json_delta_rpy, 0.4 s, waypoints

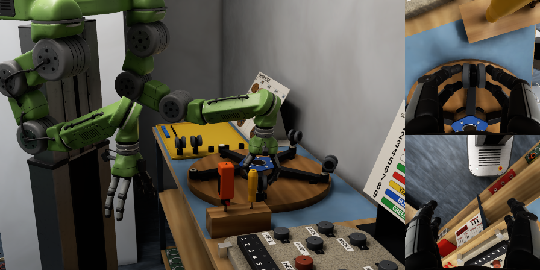R 266 -181 171, 0 0 -100, 0 100 0, 126, tips 18 -74 147, 18 74 147, -18 74 147, -18 -74 147. L 472 243 123, -3 -2 -100, -90 -43 3, 41, tips 18 30 146, 18 -27 145, -18 -27 145, -18 31 147. Base. Camera 1048 -1172 782, -46 83 -32, 87 49 -1

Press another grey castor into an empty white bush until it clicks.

{"right": {"position": {"x": 0.2, "y": 0.2, "z": -0.2}}, "left": {"position": {"x": 0.5, "y": 0.4, "z": 39.5}, "rotation": {"roll": -0.1, "pitch": 0.1, "yaw": 0.0}, "grip": 0.34, "thumb": {"thumb_x": 0.0, "thumb_y": -0.2, "thumb_z": -0.7}, "index": {"index_x": 0.0, "index_y": -2.5, "index_z": 0.0}, "middle": {"middle_x": 0.0, "middle_y": -2.5, "middle_z": 0.0}, "ring": {"ring_x": 0.0, "ring_y": -0.2, "ring_z": -0.7}}, "base": {"forward": 0.2, "left": -0.1, "turn_left": 0.0}}
